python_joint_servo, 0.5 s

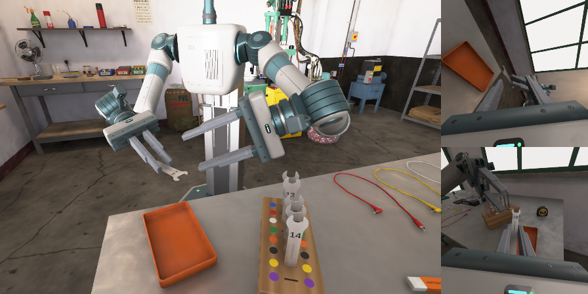R joints 42 -4 -28 87 -126 64 -18, 716 187 164, 34 87 -35, 88 -43 -20, 19. L joints 47 45 -22 82 -72 75 32, 715 281 216, 31 -87 -39, 8 -39 92, 64. Torso joints 723. Camera 1072 490 425, -82 -36 -44, -39 92 -1
right.servo_j([0.732, -0.064, -0.483, 1.519, -2.192, 1.121, -0.314])
right.gripper.move(0.019)
left.servo_j([0.818, 0.787, -0.388, 1.430, -1.250, 1.315, 0.562])
left.gripper.move(0.064)
torso.move(0.723)

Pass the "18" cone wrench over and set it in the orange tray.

right.servo_j([0.880, -0.171, -0.680, 1.149, -2.449, 1.044, -0.289])
right.gripper.move(0.000)
left.servo_j([0.824, 0.877, -0.341, 1.403, -1.169, 1.393, 0.535])
torso.move(0.722)
